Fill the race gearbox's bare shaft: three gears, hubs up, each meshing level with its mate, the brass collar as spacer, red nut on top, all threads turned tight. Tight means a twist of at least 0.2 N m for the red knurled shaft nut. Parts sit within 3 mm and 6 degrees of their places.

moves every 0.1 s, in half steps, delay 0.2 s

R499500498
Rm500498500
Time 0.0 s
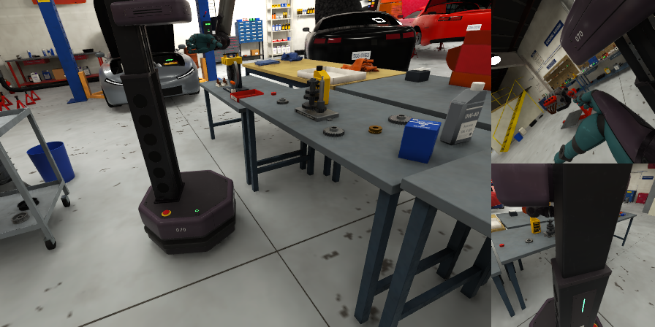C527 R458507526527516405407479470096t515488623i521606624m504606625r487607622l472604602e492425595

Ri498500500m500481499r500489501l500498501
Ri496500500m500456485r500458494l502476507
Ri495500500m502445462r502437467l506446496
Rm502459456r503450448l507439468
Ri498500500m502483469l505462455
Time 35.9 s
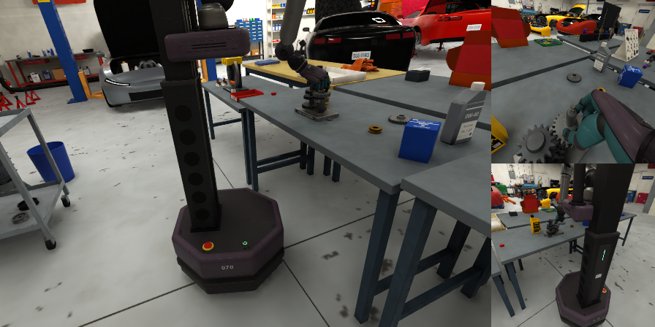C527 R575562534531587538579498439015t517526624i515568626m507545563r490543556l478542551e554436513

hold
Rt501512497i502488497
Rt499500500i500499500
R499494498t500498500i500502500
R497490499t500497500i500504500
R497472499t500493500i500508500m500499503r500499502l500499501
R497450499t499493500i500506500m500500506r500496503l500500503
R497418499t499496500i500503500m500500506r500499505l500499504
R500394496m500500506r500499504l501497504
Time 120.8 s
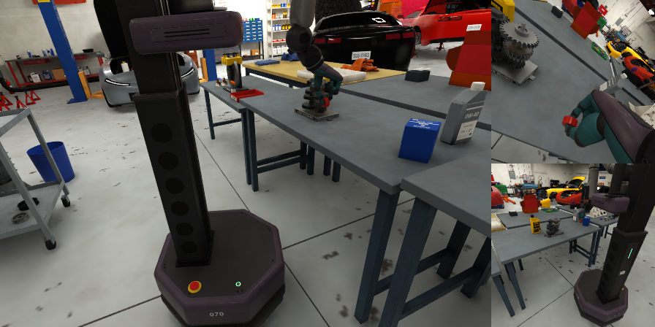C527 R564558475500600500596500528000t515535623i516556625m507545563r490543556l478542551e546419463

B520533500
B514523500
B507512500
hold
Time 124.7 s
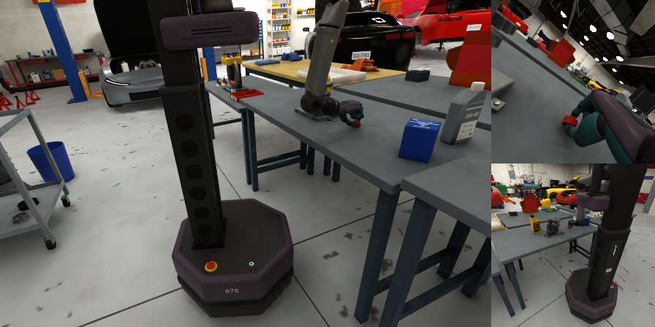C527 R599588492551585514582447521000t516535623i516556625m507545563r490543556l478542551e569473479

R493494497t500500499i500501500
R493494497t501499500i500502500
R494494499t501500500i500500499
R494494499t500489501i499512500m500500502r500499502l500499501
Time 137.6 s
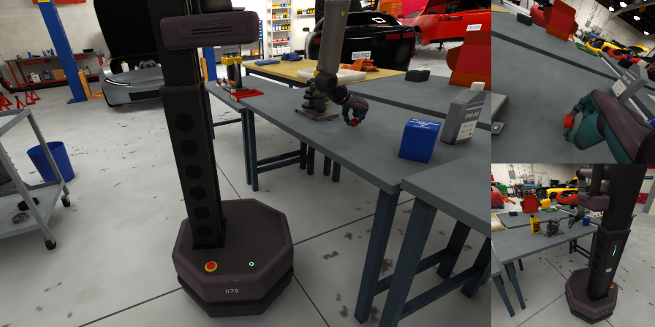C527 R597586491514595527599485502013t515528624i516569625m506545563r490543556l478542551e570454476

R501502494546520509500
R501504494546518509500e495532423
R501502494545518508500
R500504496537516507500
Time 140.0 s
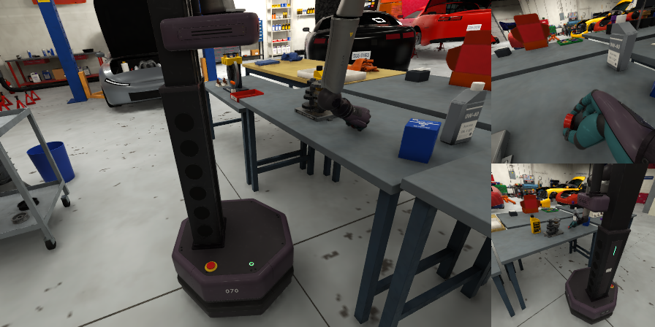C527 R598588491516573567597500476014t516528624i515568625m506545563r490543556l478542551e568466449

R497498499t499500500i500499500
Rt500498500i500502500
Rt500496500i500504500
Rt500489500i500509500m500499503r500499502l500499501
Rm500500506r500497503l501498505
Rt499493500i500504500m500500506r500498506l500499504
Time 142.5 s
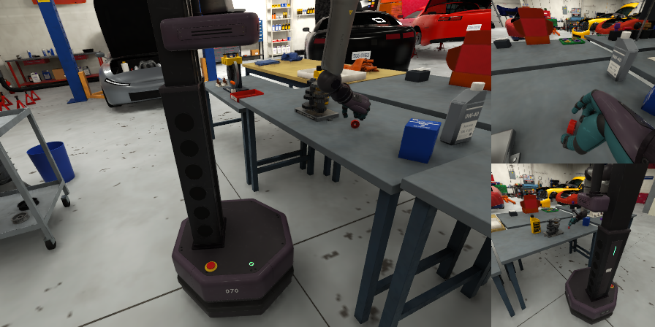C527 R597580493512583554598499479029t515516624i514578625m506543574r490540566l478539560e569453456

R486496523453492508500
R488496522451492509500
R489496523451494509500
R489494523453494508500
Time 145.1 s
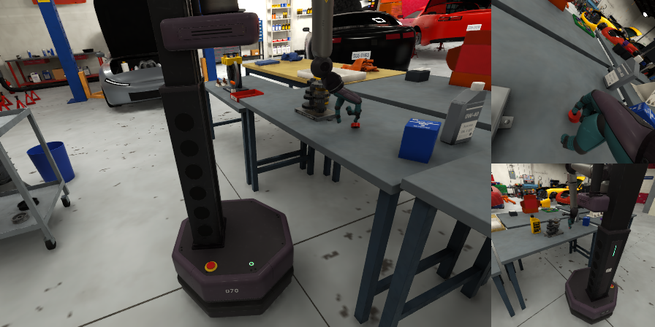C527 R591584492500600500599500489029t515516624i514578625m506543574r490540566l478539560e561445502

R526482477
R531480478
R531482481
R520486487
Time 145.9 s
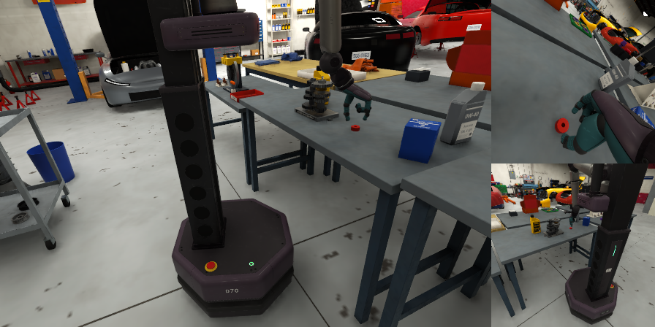C527 R597580487500600500599500489029t515516624i514578625m506543574r490540566l478539560e563441496

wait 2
Rt500499500i501501500m500500501
Rt500493501i502508501m499501511
Rt500483501i504517501m498515535
Rt500476499i507523499m499537546
Rt500479497m501557536
Ri505511498m502547516
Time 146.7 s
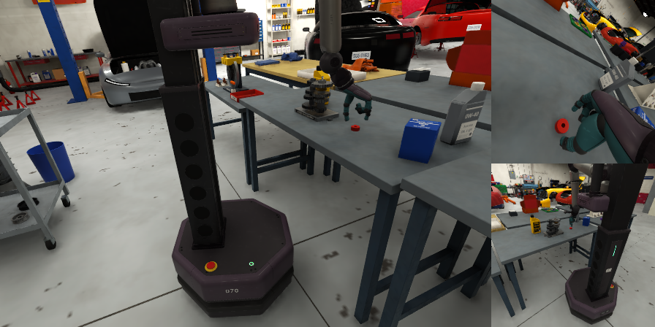C527 R597580487500600500599500489042t515509625i517587627m505545590r490540566l478539560e563441496

Rm502528502
Rt500498500
hold
R499506498t500518502i500489501m500489500
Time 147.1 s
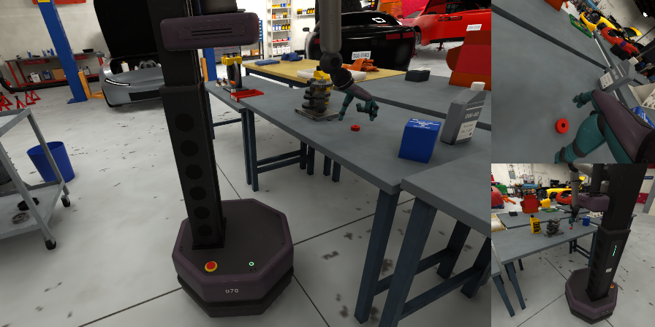C527 R597580487500600500599500489096t515489623i523606624m506602626r490540566l478539560e563441496

R497520499t500517501i500488501m500488500
R496528500t500513500i500487500m500488500
R496522500t500509500i500489500m500488500
Rt500514500i500488500m500488500
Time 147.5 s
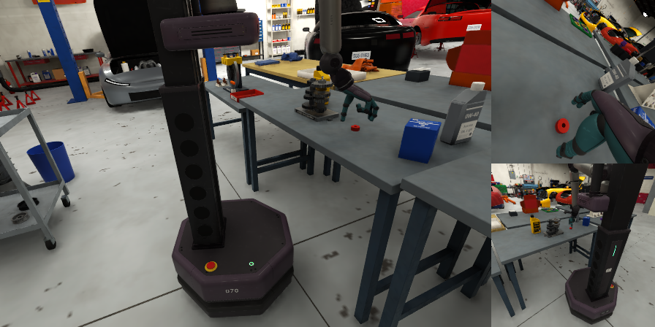C527 R597581487500600500599500489080t515501625i524596626m507596625r490540566l478539560e563442496

Rt500513500i500488500m500488500
Rt500499500i500497500m500496500
Rt500503500i500498500m500497500l501500499
Rt500501500i500496500m500496500l501500500
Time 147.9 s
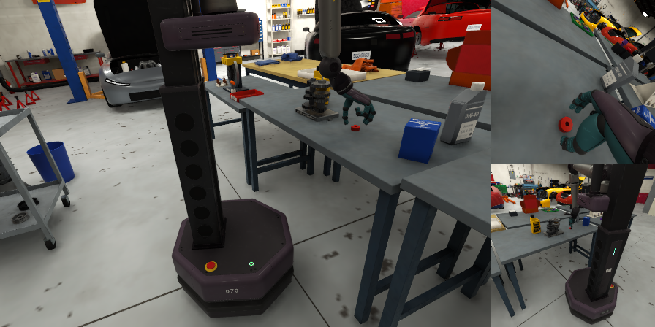C527 R597584487500600500599500489052t515515624i524582625m507582625r490540566l478539560e564445497

Rm500495500
Rt500499500i500499500m500499500
Rt500506499i500498499m500498499l500500499
Rt500502500i500498500m500499500l499500500
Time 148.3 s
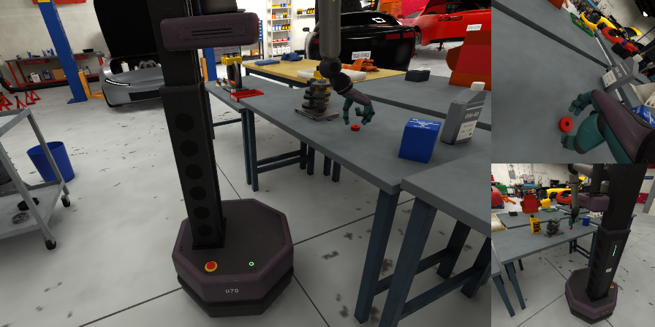C527 R597584487500600500599500489045t515516625i524577625m507577625r490540566l479539560e564445497

Rt500504500m500497500l500501500
R499500498t500499500i500501500m500501500l500500501
R499506498i500499500m500499500
R499514498
R499518498500502500500i500499500m500499500
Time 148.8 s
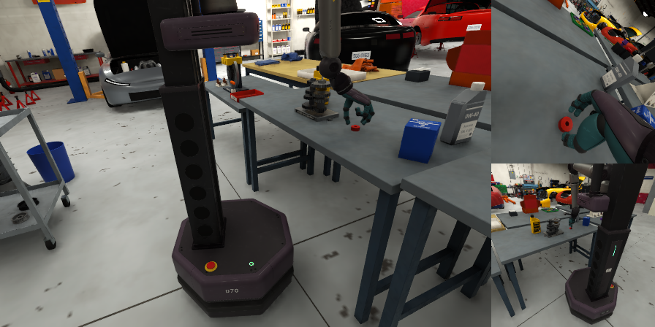C527 R597584487500600500599500489041t515519624i524576625m507575625r490540566l479539560e564445497

R500518500
R500516500
R500514500t500504500i500496500m500496500
R499512498
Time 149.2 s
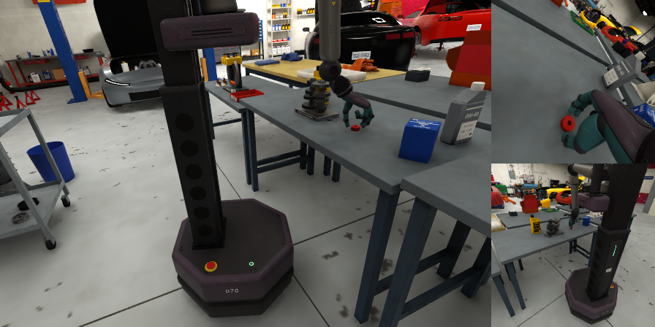C527 R597587487500600500599500488041t515519624i524575625m507575625r490540566l479539560e564448497

R499508498t500504500i500496500m500496500
Rt500504500i500496500m500496500
Rt500504500i500496500m500496500
Ri500496500m500496500
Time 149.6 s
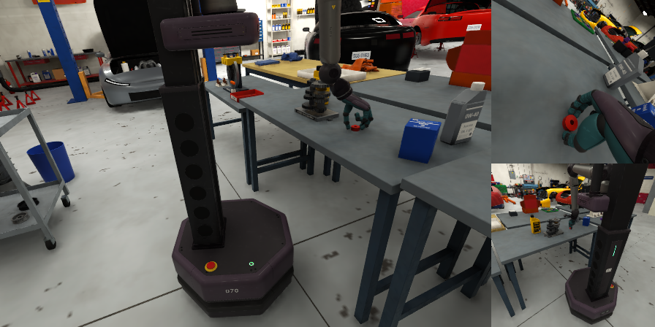C527 R597589487500600500599500488033t515522624i524570625m507570625r490540566l479539560e564450497

Rt500504500i500496500m500495500
Rt500499500i500496500m500501500
Ri500495500
Rt500505499i500499500m500497499l500500499
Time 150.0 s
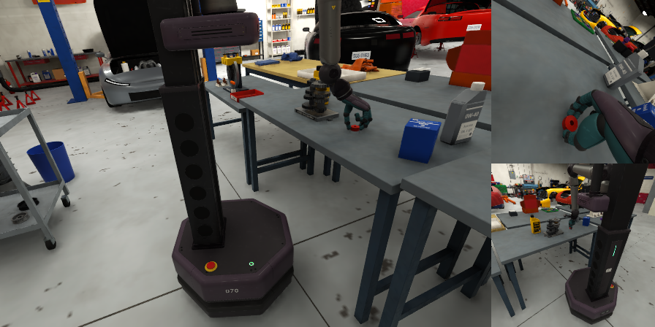C527 R597589487500600500599500488027t515525625i524566625m507567626r490540566l479539560e565450497

Rt501512498i499498499m500494499r500501498l501500498
Rt501510498i499499499m500495499r500500497l501500497
Rt501507499m500497499r500500497
Rt501508498i500497499m499496498r500500497l501500497
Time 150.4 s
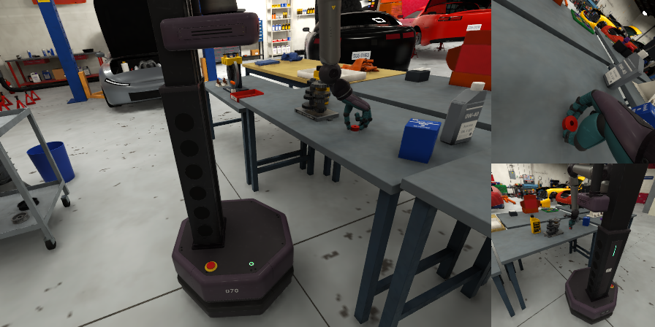C527 R597589487500600500599500488025t515526624i523565625m507566625r490541565l479539559e565450497

Rt500509498i500496499m499495498r500500497
Rr500500497l500500498
Rr500500497l500500498
Rl500500498
Rt500510498r500501497l500501498
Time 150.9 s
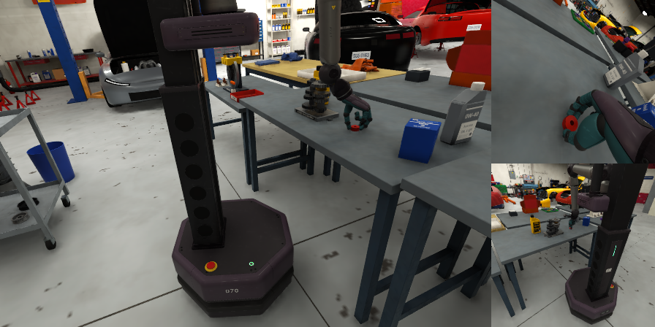C527 R597589487500600500599500488025t515526624i524565625m506566625r490540561l479539555e564450497

Ri499496499
Rl500501499
Rr499501499l500501499
Rt500511498i500495499
Rt500511497m500494498r499501499l500501499
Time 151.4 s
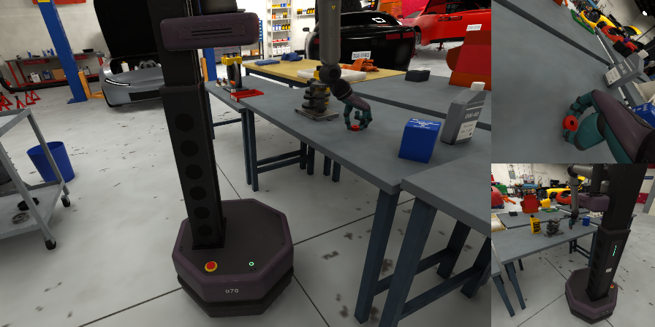C527 R597589487500600500599500488025t515526624i523565625m506566625r491541557l479540552e565450497

R499490498r500502499l500501499
R499478498
R497454499t501512497
R497432502500496500500
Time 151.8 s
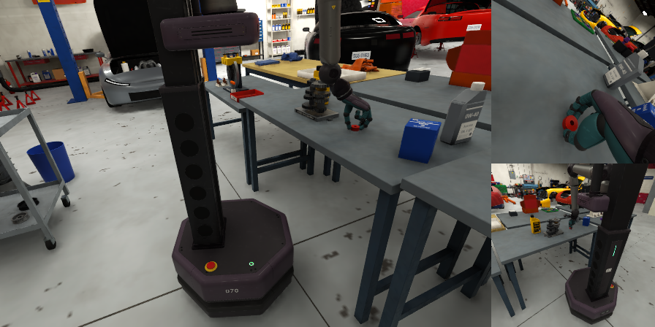C527 R597589487500600500599500488024t515526624i524565625m506566625r490543556l478542551e564450497

R489408516500486500500i499495498m500493498
R482394532500474500500
R476390548500464500500
R471396556500456500500
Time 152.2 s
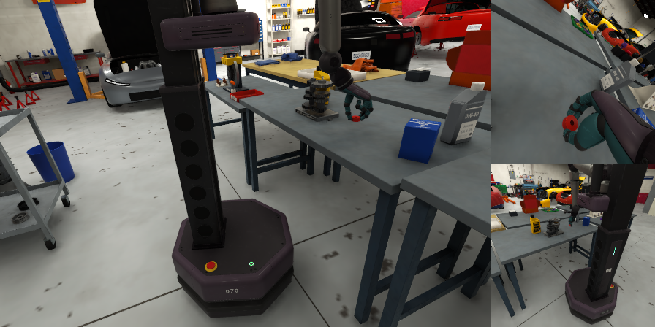C527 R597578488500600500600500492024t515526624i524565625m506566625r490543556l478542551e563441497

R470400558500452500500e461402491
R469402559500452500500e458406486
R470404561500452500500
R468406562500452500500
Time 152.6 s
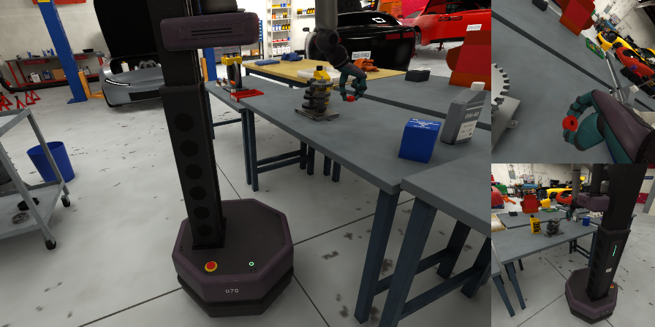C527 R592560498500600500599500517024t515526624i524565625m506566625r490543556l478542551e557423495

R467416568500452500500
R464428574500452500500
R458452585500452500500
R454474597501452502500
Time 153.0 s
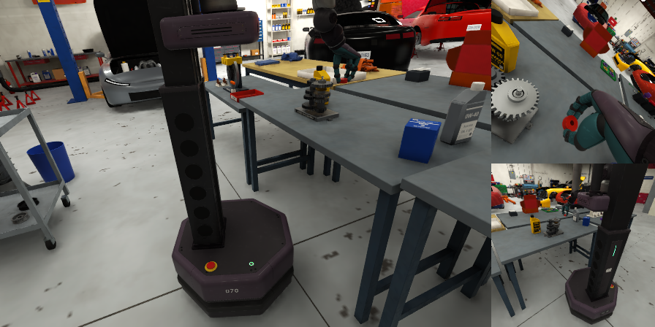C527 R587546508501600500590500543024t515526624i524565625m506566625r490543556l478542551e549409492

R452492600501454502500
R455502598501460502500
R460508584500470500500
R467508565502480499500
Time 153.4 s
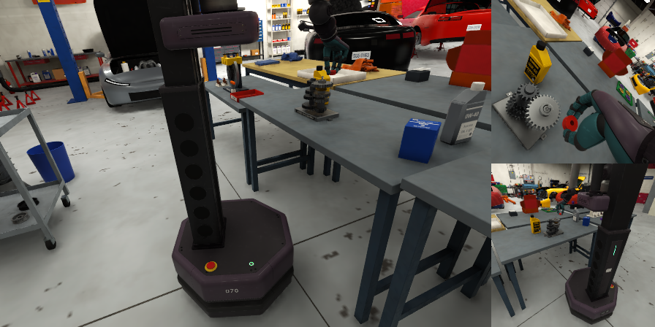C527 R580541524500600500576500565024t515526624i524565625m506566625r490543556l478542551e545403492

R478506540
R488502519
hold
hold
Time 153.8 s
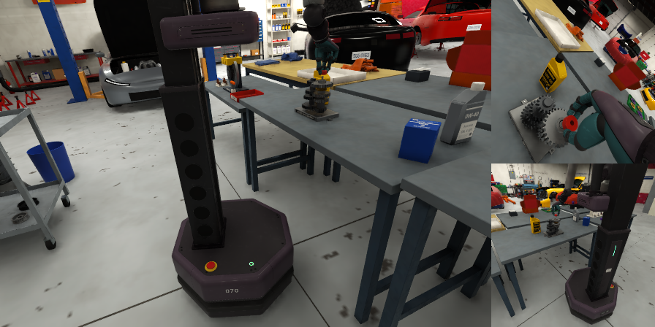C527 R575543535500600500568500574024t515526624i524565625m506566625r490543556l478542551e544405497

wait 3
R501504497
R502508499
R503508498
R502504499
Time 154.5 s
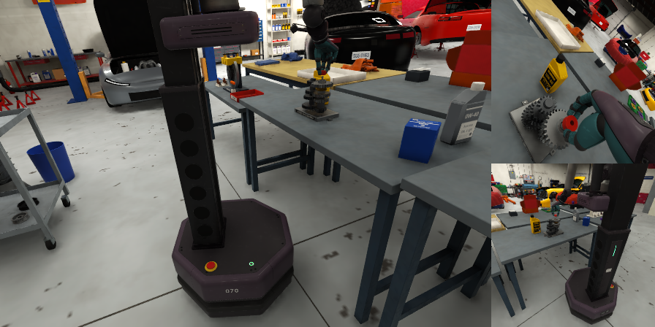C527 R575543535500600500568500574024t515526624i524565625m506566625r490543556l478542551e544406498

hold
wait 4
R497500499
R497504499
R497506499
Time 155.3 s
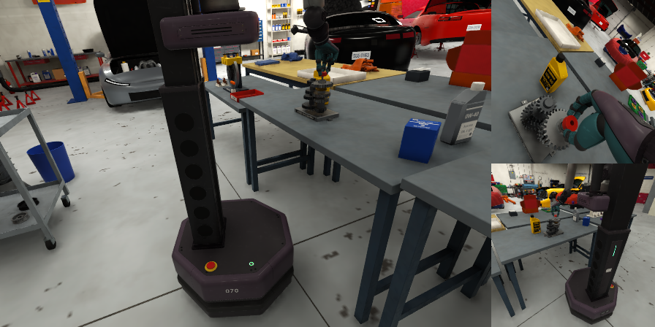C527 R576544535500600500568500574024t515526624i524565625m506566625r490543556l478542551e545407498

R498506497
R498504497
hold
hold
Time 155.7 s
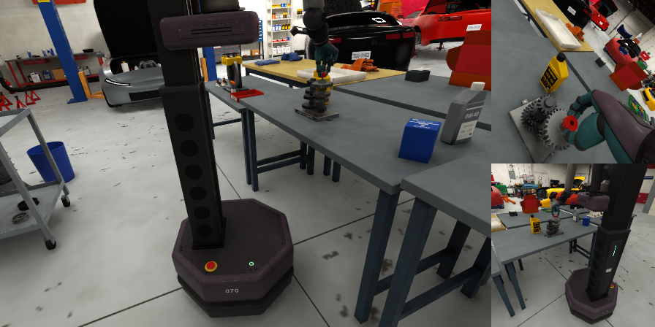C527 R576545535500600500568500574024t515526624i524565625m506566625r490543556l478542551e545408499

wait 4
R499502498
R499506498
R499510498
R498510501
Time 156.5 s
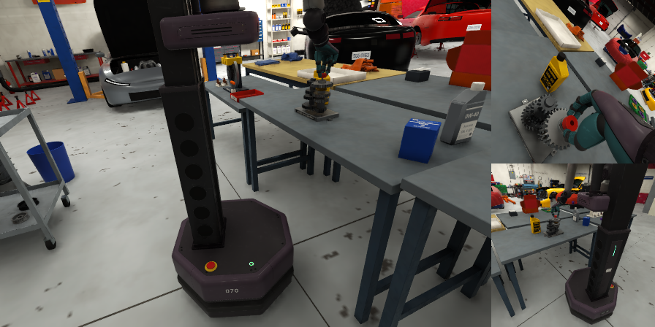C527 R576546535500600500568500574024t515526624i524565625m506566625r490543556l478542551e546408499

R497508499
hold
R499500498
hold
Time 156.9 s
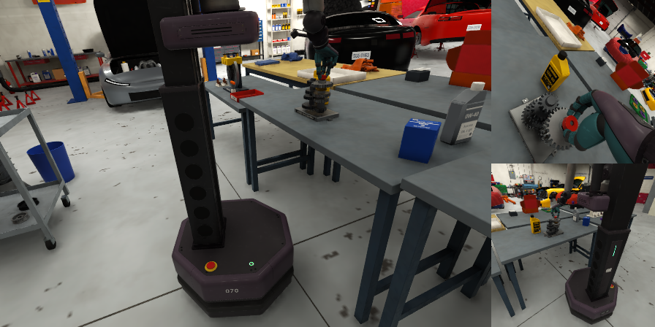C527 R576548535500600500568500574024t515526624i524565625m506566625r490543556l478542551e547410500

hold
hold
Ri499496499m500492497
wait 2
R499502498t501506499i500498500m500496499
R499504498t500501500i501500500m499500500
R498506497t500498500i500502500m500502500
R501508494t500497500i500504500m500504500
R513506483
R525502475t500498500
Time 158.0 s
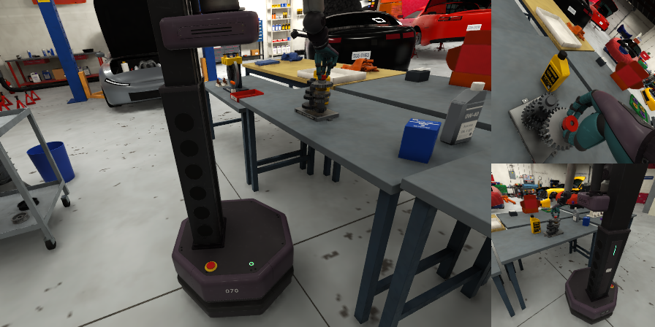C527 R576548535500600500568500574027t515524624i524565625m506567625r490543556l478542551e547410500

R528498488i500502500m500502500r500498504l500499504
R519498512i500502500r500499504l500499503
R493498537r500497504
R464498548r500499505l501499504
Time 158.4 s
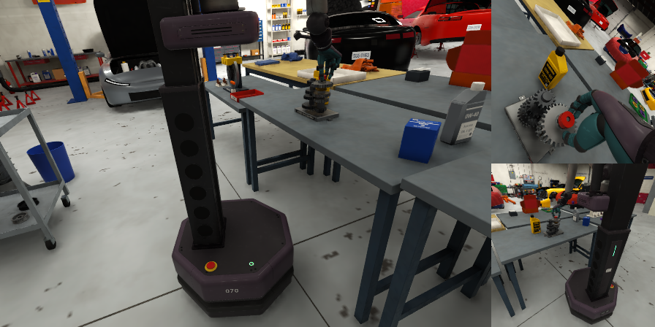C527 R579549533500600500568500573033t515522624i524569625m506570625r490543557l478541552e549411497

R444498539t502502500i500501500r500499505
R438498522t506507500l501499504
R456500490t505509499
R480498460t501503500r500500501
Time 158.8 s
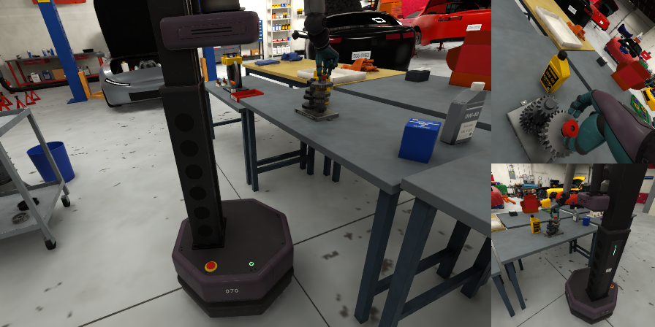C527 R576549539500600500568500574041t512515625i524571625m506571625r490540563l479540557e546411503

R514498442t499500500r500500501l500500501
R539498441t499499500
R555500452
R556500472m499492498
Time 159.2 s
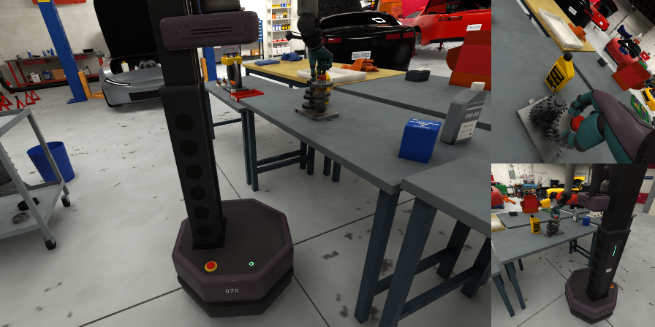C527 R571549536501600500567499574035t516523624i524571625m507575626r490540565l479539559e546410503

R540500504i498494500m500497499
R518498536
R484498554i500499500m500501500
R458498557m500501501
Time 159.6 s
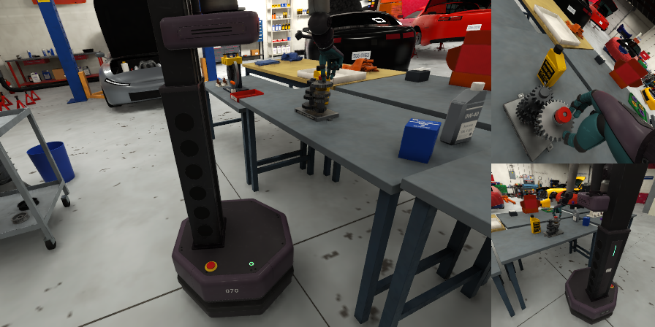C527 R580549530500600500568500573034t515523624i524572625m506571625r490540566l479539559e550411495

R441498541i500501500
R438498522t507506500
R456498490t505508500e481494523
R480498460t501502500
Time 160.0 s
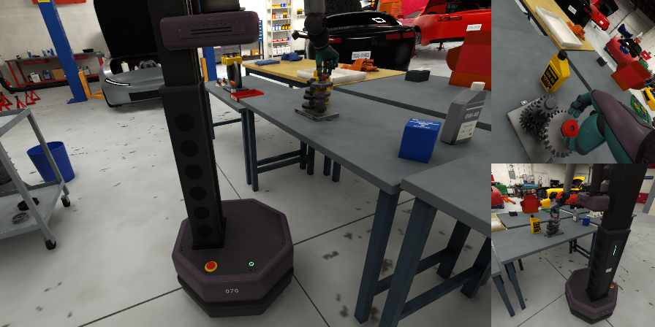C527 R576549539500600500568500574041t511516624i524571625m506572625r490540566l479539559e546411503

R514498442
R540500440t499499500
R555500452m499496499
R556500472m499492498
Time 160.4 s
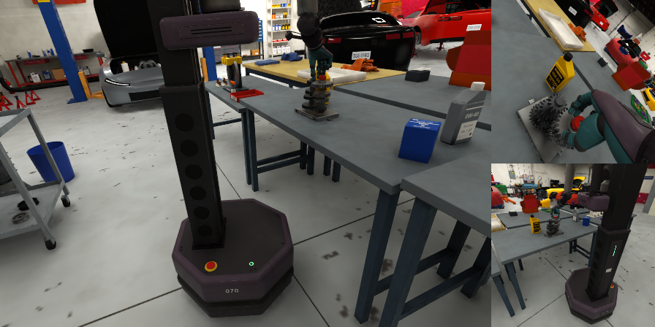C527 R571549536500600500568499574036t516523624i523571625m507575626r490540566l479539559e545410504

R538500505i499494499
R518498536m500499500
R484498554i500499500m500501500
R458498557
